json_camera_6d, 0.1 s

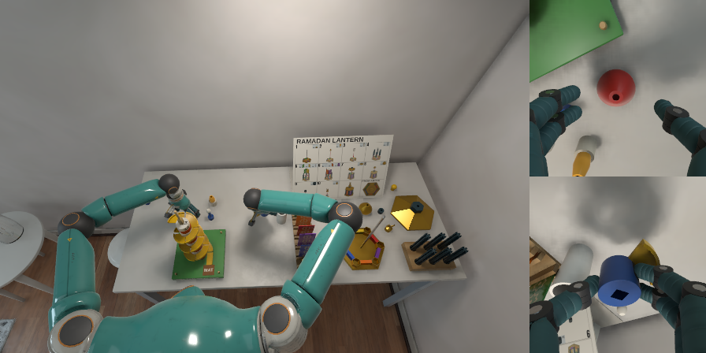R -1 139 1133, 15 27 95, -92 -32 23, 31, tips 0 -25 145, 12 24 146, -12 24 147. L -335 157 1168, 2 56 83, -90 -36 26, 75, tips 0 46 145, 12 -46 147, -12 -45 147. Base. Camera 1112, -1 -57 -82
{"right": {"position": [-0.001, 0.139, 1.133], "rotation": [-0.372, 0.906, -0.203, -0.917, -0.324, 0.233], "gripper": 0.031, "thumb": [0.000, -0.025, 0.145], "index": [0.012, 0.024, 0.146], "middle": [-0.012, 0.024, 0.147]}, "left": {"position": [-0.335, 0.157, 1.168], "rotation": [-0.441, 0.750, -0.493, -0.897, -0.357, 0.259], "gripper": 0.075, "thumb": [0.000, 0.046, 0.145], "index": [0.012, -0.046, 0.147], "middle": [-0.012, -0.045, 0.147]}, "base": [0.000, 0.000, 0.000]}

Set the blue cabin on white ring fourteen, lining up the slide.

{"right": {"position": [-0.019, 0.114, 1.080], "rotation": [-0.288, 0.932, -0.222, -0.951, -0.250, 0.182], "gripper": 0.017, "thumb": [0.000, -0.004, 0.137], "index": [0.012, 0.008, 0.142], "middle": [-0.012, 0.007, 0.141]}, "left": {"position": [-0.335, 0.157, 1.168], "rotation": [-0.441, 0.750, -0.493, -0.897, -0.357, 0.259], "gripper": 0.075, "thumb": [0.000, 0.047, 0.145], "index": [0.012, -0.046, 0.147], "middle": [-0.012, -0.046, 0.147]}, "base": [0.000, 0.000, 0.000]}
